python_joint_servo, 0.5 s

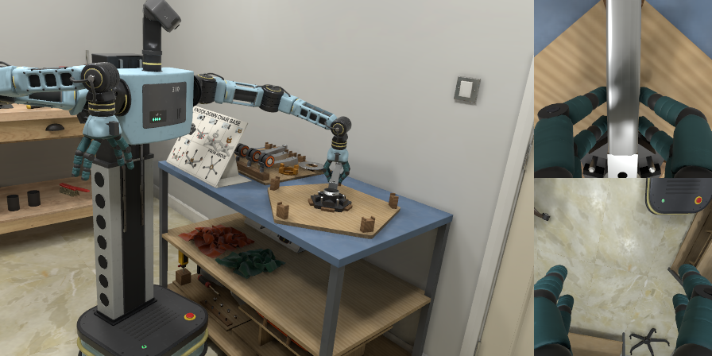R joints 54 105 -39 126 107 -98 -65, 323 -400 1045, 0 0 -100, 0 100 0, 112, tips 19 -66 131, 19 66 131, -19 66 131, -19 -66 131. L joints 81 59 -97 51 -93 77 14, 509 564 846, -5 14 -99, 94 35 0, 24, tips 19 20 131, 19 -20 131, -19 -21 131, -19 21 131. Torso joints 678. Base. Camera 1244 -1074 1398, -52 80 -31, 82 56 7
right.servo_j([0.948, 1.837, -0.683, 2.191, 1.862, -1.705, -1.127])
right.gripper.move(0.112)
right.move_thumb(0.019, -0.066, 0.131)
right.move_index(0.019, 0.066, 0.131)
right.move_middle(-0.019, 0.066, 0.131)
right.move_ring(-0.019, -0.066, 0.131)
left.servo_j([1.415, 1.036, -1.698, 0.886, -1.620, 1.346, 0.239])
left.gripper.move(0.024)
left.move_thumb(0.019, 0.020, 0.131)
left.move_index(0.019, -0.020, 0.131)
left.move_middle(-0.019, -0.021, 0.131)
left.move_ring(-0.019, 0.021, 0.131)
torso.move(0.678)
base.move(0.000, 0.000, 0.000)

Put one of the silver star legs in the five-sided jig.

right.servo_j([0.948, 1.839, -0.684, 2.192, 1.863, -1.704, -1.128])
left.servo_j([1.358, 1.002, -1.699, 0.840, -1.606, 1.292, 0.232])
left.gripper.move(0.009)
left.move_thumb(0.019, -0.002, 0.121)
left.move_index(0.019, 0.010, 0.115)
left.move_middle(-0.019, 0.014, 0.114)
left.move_ring(-0.019, -0.011, 0.115)
